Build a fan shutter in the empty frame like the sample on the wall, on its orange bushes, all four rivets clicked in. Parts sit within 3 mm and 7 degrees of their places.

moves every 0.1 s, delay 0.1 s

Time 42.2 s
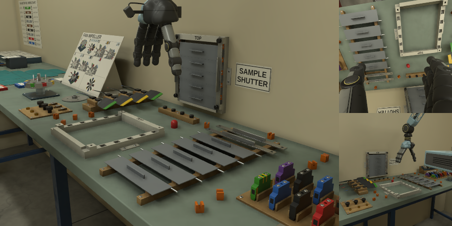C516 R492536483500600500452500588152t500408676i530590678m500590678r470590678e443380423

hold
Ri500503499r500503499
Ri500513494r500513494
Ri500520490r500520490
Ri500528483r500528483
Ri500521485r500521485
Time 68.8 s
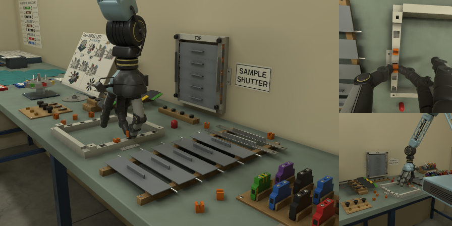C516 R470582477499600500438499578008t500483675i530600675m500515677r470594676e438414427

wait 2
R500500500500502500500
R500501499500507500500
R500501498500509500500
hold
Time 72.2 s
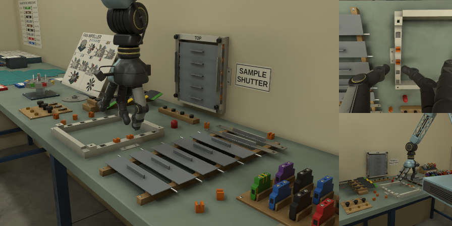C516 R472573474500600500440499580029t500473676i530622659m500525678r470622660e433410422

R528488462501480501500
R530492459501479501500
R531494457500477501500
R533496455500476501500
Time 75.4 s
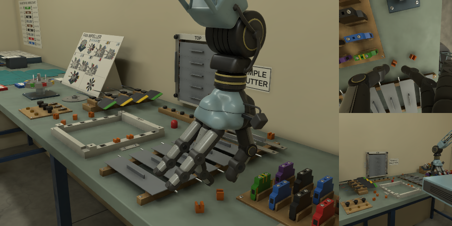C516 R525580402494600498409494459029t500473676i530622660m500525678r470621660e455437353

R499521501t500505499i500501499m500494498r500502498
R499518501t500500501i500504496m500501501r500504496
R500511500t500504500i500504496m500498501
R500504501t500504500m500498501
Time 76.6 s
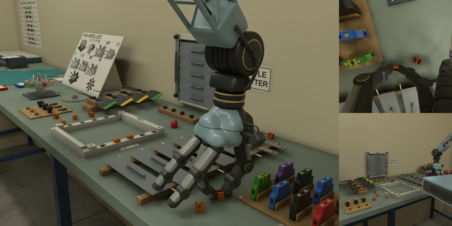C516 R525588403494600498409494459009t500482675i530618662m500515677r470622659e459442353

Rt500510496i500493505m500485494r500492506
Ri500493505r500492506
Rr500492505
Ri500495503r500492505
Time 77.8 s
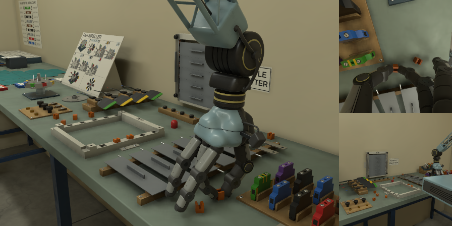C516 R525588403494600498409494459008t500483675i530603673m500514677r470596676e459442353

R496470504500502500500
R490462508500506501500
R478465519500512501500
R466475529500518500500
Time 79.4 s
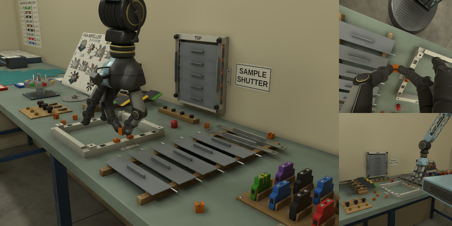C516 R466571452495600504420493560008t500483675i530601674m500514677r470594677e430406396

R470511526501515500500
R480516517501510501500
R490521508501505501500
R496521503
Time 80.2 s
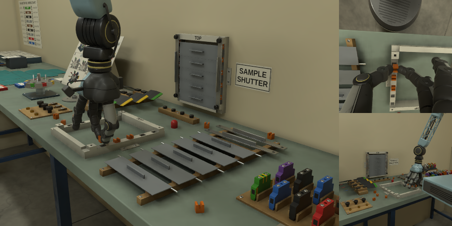C516 R452581463496600506437493578008t500483675i530601674m500514677r470594677e433408413

hold
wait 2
R500500499500499500500
R500501498500495500500
R500502498500493500500
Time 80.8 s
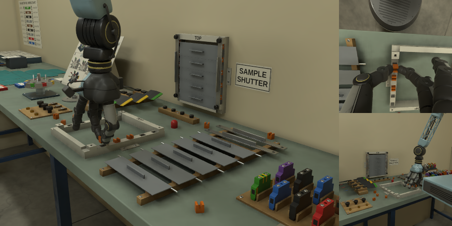C516 R452581463496600506436493577008t500483675i530601674m500514677r470594677e433409413

R500503499
R500504500
R501505501
R501505501
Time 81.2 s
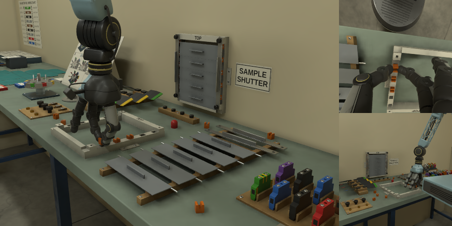C516 R452582463496600505432493573008t500483675i530601674m500514677r470594677e435409413

R501505501
R500503500
R500502500
hold
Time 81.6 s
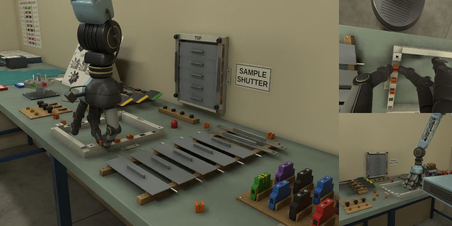C516 R453584463495600505432493573008t500483675i530601674m500514677r470594677e436411414

hold
hold
Rt500506498i500499500m500491497
Rt500501500i500499500m500498500
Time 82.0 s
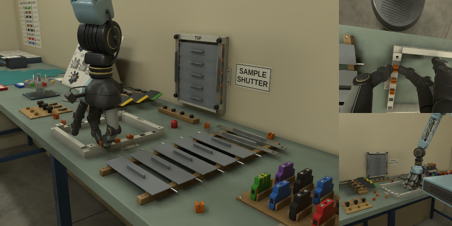C516 R453585463496600505432493573008t500483675i530601674m500514677r470594677e436411415

Rt500499500i500501500m500501500
Ri500501500
Rt500499499m500500499
Rm500500499
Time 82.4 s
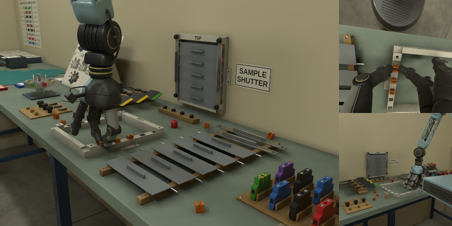C516 R453585463496600505432493573012t500481675i530601674m500517678r470594677e436411415

Rt500498500m500501500
Rt500498500m500501500
hold
Ri500508495m500502500r500510495
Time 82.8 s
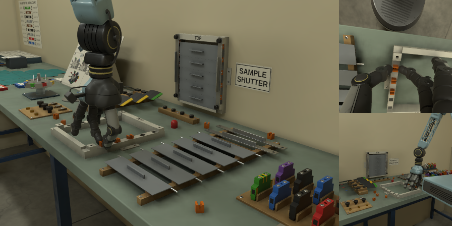C516 R453585463496600505432493573014t500480675i530601674m500517677r470594677e436411415

Rt500499501i500513492r500517491
Rt500499501i500513491m500502501r500517490
Rt500499501i500511492m500502501r500516489
R500497500t500496501i500506495m500504501r500514489
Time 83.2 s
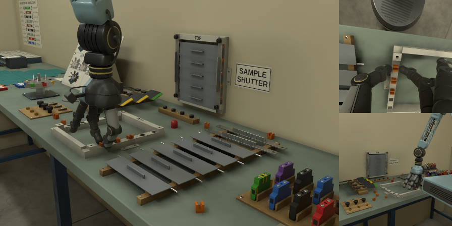C516 R453585463496600505432493573017t500478675i530613667m500519677r470609669e436411415

R500491500t500496500i500508493m500504500r500511491
R501482498r500507494
R504470494500501500500i500506495
R510465487500503500500i500505496
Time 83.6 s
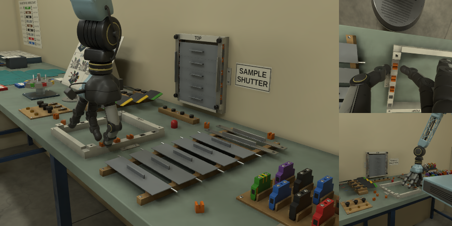C516 R453581463496600505432493573024t500475676i530615665m500523678r470623658e434409412

R521469474501507501500i500504497e472485475
R531479463501510501500i500505496e481491476
R538487455501512501500i500505496r500501500
R540493450500513501500i500505495
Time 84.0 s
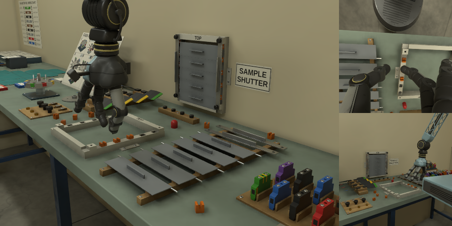C516 R461569454496600507439492579026t500474676i530619662m500524678r470624657e423403402

R542495449500513501500i500504496
R542497449500513500500i500505496
R542498449500513500500i500505496
R541500449500513500500
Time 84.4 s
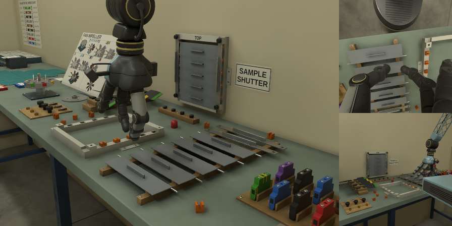C516 R477567434496600508454491588026t500474676i530621661m500524678r470625657e424404390

R542502449500513500500
R541504449500513500500
R541505450500513500500
R540506451500513499500
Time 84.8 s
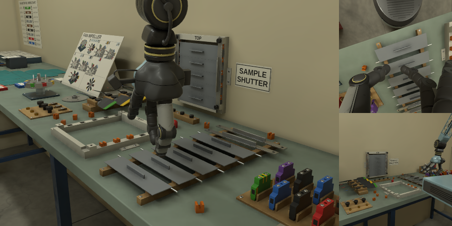C516 R494567413496599510471489595026t500474676i530623658m500524678r470625657e429408380

R537506456500512499500
R530509463500510499500
R521516474500507500500
R513522485
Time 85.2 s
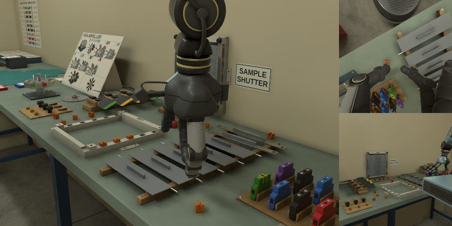C516 R509570395498599511487488599026t500474676i530623658m500524678r470625657e436414371

R506523494
R502518499499501499500
R500510501
hold
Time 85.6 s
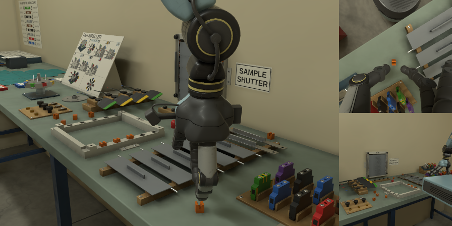C516 R513578391498599512491488599026t500474676i530623658m500524678r470625657e443420368

R499501500
hold
R500500500
hold
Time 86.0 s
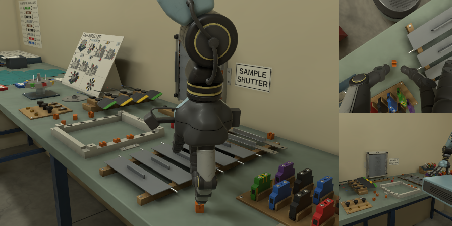C516 R513579391499599511491489599026t500474676i530623658m500524678r470625657e443420369

hold
R500504500t500501500m500499500
R500510501500499500500m500498500
R501517501t500505499i500499501m500492498r500498502
R501519501500499500500t500502500i500501499m500498500r500499500
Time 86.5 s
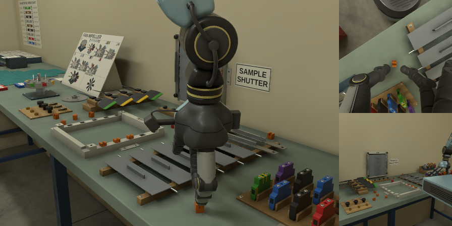C516 R513581391499599511491489599025t500475676i530623658m500523678r470625657e445421368

R501516500t500505500m500496500
R500511500i500502498m500497501r500501499
R500505500t500504501
Rt500504500m500496500
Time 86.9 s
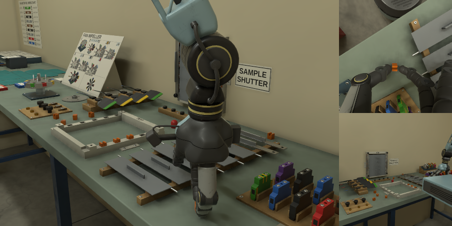C516 R513588391499599511490489599015t500479675i530622659m500518678r470620661e449425368

Rt500504500m500496500
Rt500502499i500502498m500496498
Rt500506497i500499501m500489495r500499501
Rt500510496i500495504m500483493r500495504
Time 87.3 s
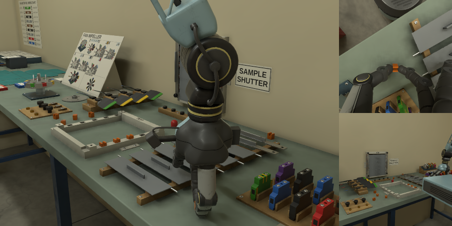C516 R513588391499599511490489599010t500482676i530622659m500516678r470622659e449425368

Ri500492506r500491507
Rt500510496i500491507r500491507
Rt500511496i500492506r500492506
Ri500492505r500492505
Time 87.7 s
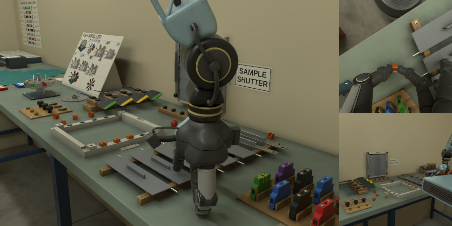C516 R513588391499599511490489599008t500482675i530614665m500514677r470615665e449425368

R500499500r500494504
R500493500t500510496i500496503r500495503
R500485500i500494504r500494503
R498472503500502500500
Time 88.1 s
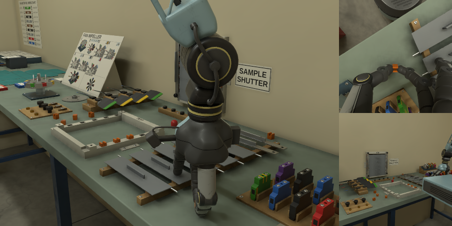C516 R513587391499599511490489599008t500482675i530607671m500514677r470607671e449424368

R496464509501507500500i500500499r500496502
R492466522501517500500i500502499r500495502
R487475533500526500500i500500499r500495502
R485486541500531501500
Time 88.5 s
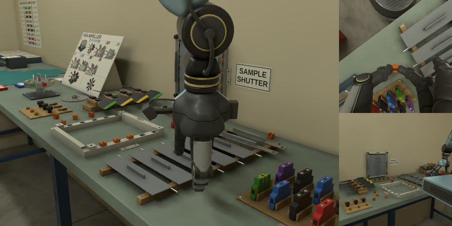C516 R512575395500599512501488599008t500482675i530604672m500514677r470600674e440416372

R483492543500533501500i500499500r500497501
R484496541500532501500i500496502
R485496539500530500500i500494503r500498501
R486496537500528500500
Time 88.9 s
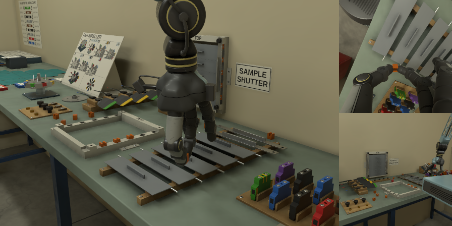C516 R505571412505599510544489589008t500482675i530602673m500514677r470595676e434410389

R487497534500527500500
R488497533500526500500i500497501
R487498533500525500500e491495526
R488498532500525500500e492496520
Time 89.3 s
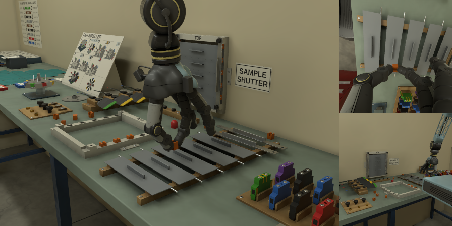C516 R500570426508599508575489565008t500482675i530596676m500514677r470594676e430406403

R488499531501525500500e494498517
R488500532501525501500e495499517
R488500532500524500500e496499517
R489501531500524500500e497500518
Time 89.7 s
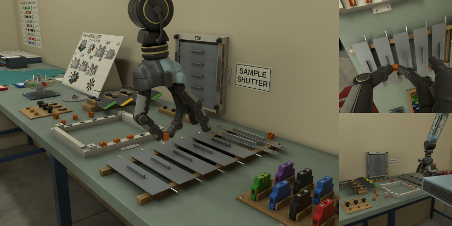C516 R495569439510599505593489535008t500482675i530594676m500514677r470594676e427405411

R488501531500525500500e497501517
R488501531500525500500e497502520
R488502531500525500500
R488503532501525500500
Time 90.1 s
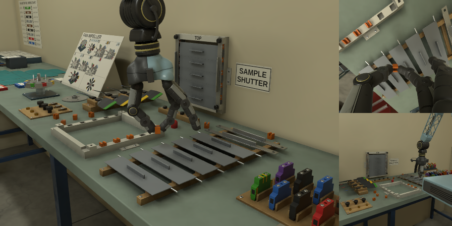C516 R490569451511599500599489501008t500482675i530594676m500514677r470594676e426405419

R488503532501524500500
R488502533500525500500
R487503534500527500500
R487504537500528500500
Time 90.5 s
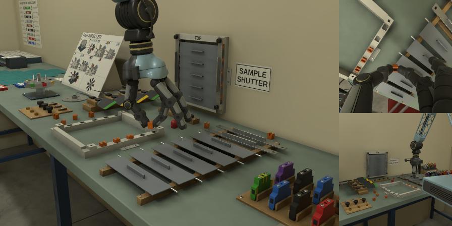C516 R485571466510599496592489462008t500482675i530594676m500514677r470594676e422407435

R486505536500528500500
R487505535500528500500
R489510528500522500500
R493517519500514500500
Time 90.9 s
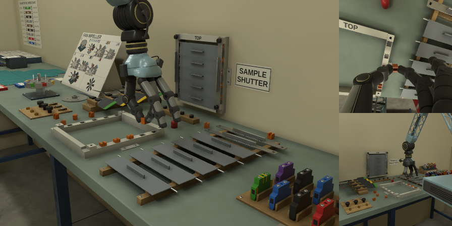C516 R479573480508599492570489430008t500482675i530594676m500514677r470594676e419410448

R497521509500507500500
R499520503500503500500
R500513500
R500506500
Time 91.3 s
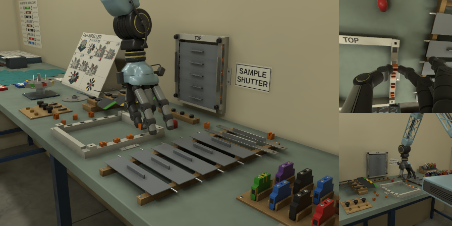C516 R478581483507599491563489423008t500482675i530594676m500514677r470594676e422415454

R500501500501500500500
hold
hold
hold
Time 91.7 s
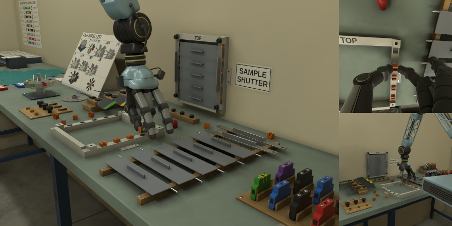C516 R478581483507599492563489423008t500482675i530594676m500514677r470594676e422415454

R500500500
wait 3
R501501501
R502502502
R502503501
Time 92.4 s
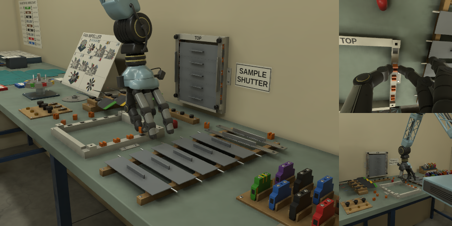C516 R478582484507599492563489423008t500482675i530594676m500514677r470594676e422415454

R500504500
R499505498
R499505498
R500505499
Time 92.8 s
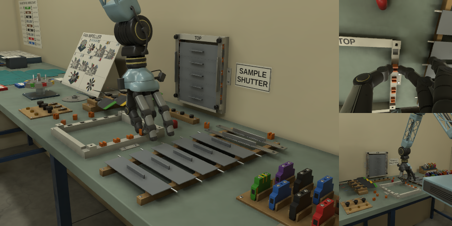C516 R478583484507599492563489423008t500482675i530594676m500514677r470594676e423416455

R500504500
hold
hold
hold
Rt500506498m500490496
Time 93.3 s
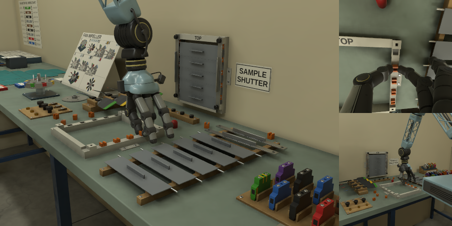C516 R478585484507599492563489423008t500482675i530594676m500514677r470594676e424417456

Rt500501500m500498500
Rt500499500m500501500
hold
Rt500499499m500500499
Rt500499500m500500499
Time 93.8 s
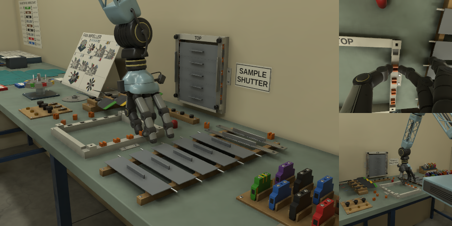C516 R478585484507599492563489423011t500481676i530594676m500516678r470594676e424417456

Rt500498500m500501500
Rt500498500m500502500
Rt500498500m500501500
Rt500499500i500509496m500502500r500509496
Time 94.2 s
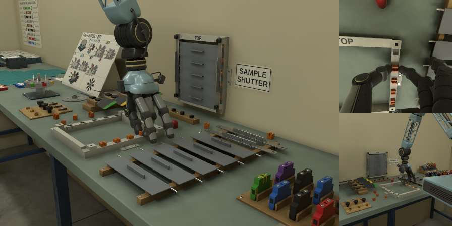C516 R478585484507599492563489423014t500479675i530594676m500517678r470594676e424417456

Ri500517491r500517491
Ri500517491r500520488
Ri500516489m500501500r500516489
R500497500t500497500i500514490m500504500r500514490
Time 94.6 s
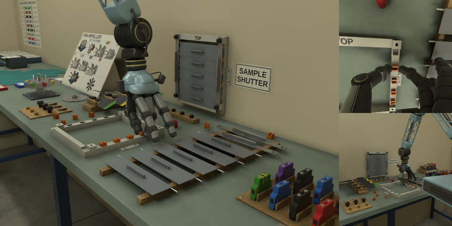C516 R478585484507599492563489423016t500479675i530609669m500518678r470609669e424417456

R500491500t500494500i500511491m500507500r500510492
R502481500i500507494r500506495
R507469500501500499500i500504497e489485481
R517463500502500498500r500504496e490485477
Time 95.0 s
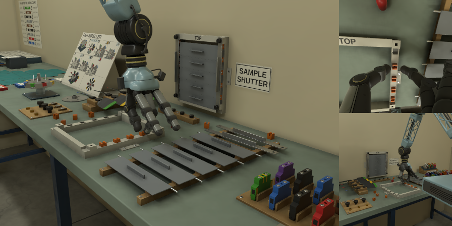C516 R478581484507599492563489423026t500474675i530623659m500524678r470621660e422415454

R534468500503500496500e499491480
R549479501505501495500e511499486
R560489502506501494500r500505496
R565493501507501493500
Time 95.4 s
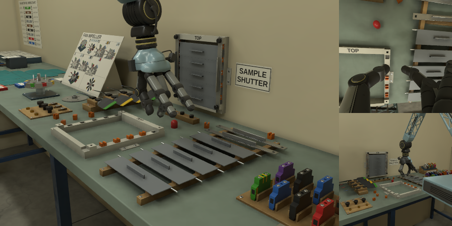C516 R491569484512599496562490422029t500473675i530625657m500525678r470621660e422411446

R566496501507501492500r500503497
R567497501508501492500
R566499502508501491500
R567500502508501491500
